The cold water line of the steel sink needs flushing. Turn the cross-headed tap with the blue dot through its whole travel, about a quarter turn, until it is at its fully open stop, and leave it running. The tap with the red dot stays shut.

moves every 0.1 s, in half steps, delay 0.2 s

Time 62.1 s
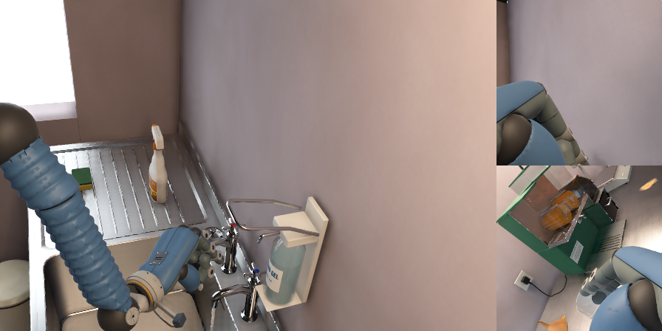C536 R413702339568537564557528423154t526483696i537667699m507668700r478668694e314591263 L503732461561564547495563422000t537431629i532425698m511430620r481435607e408623423

L419454461506522505500
L433464470505516502500
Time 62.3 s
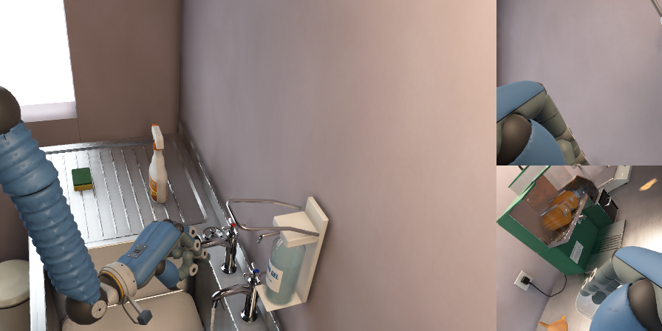C536 R413702339568536564557528423154t526483696i537667699m507668700r478668694e314591263 L494726457565563542485565426000t537431629i532424698m511430620r481435607e403613421

L454476480504510502500
L474486489
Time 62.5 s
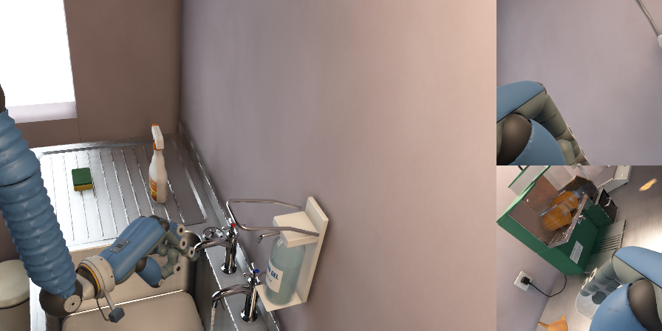C536 R413702338568537564557528423154t526483696i537667699m507668700r478668694e314591263 L487722453567564538478566428000t537430629i532423698m511430620r481435607e398606420

hold
hold
